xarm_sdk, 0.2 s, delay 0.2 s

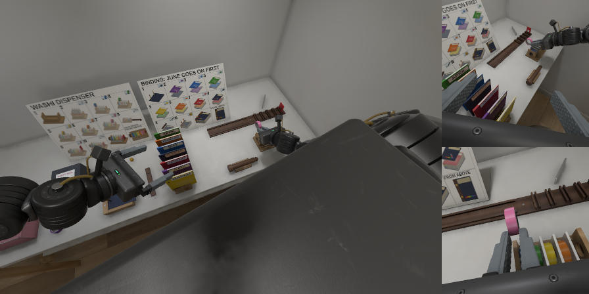R 438 -456 905, 79 -13 -60, -16 -99 0, 13. L 378 26 1159, 29 -80 -53, -95 -30 -6, 110. Base. Camera 108 -33 1606, 43 -25 -87, -50 -87 0
right.set_servo_cartesian([438.0, -456.2, 905.0, 179.9, -53.2, -8.9])
right.set_gripper_position(104)
left.set_servo_cartesian([378.1, 26.1, 1158.9, -173.1, -58.0, -78.5])
left.set_gripper_position(850)
base.move(0.0, 0.0, 0.0)

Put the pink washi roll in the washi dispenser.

right.set_servo_cartesian([372.0, -528.2, 899.8, 180.4, -53.8, -9.5])
right.set_gripper_position(3)
